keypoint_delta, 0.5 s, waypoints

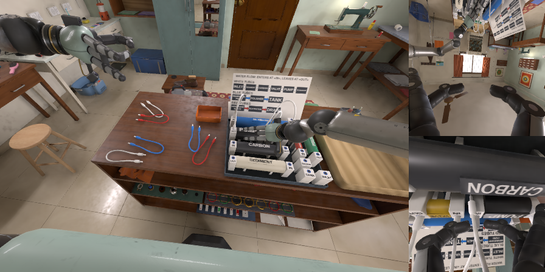R 296 556 475, -4 77 63, -100 0 -6, 21, tips 0 -20 129, 23 102 130, 0 19 130, -23 102 129. L -188 162 424, 98 18 13, -13 1 99, 42, tips 0 31 129, 23 -102 129, 0 -29 131, -23 -102 129. Base. Head 6 50. Camera 1475, 0 77 63, 100 0 0

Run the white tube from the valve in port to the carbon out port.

R503500495484499500514499502t500506500i500501500m500491500r500500500 L500501500500498504501498495t500500501i500500500m500499499r500501500 B500500500
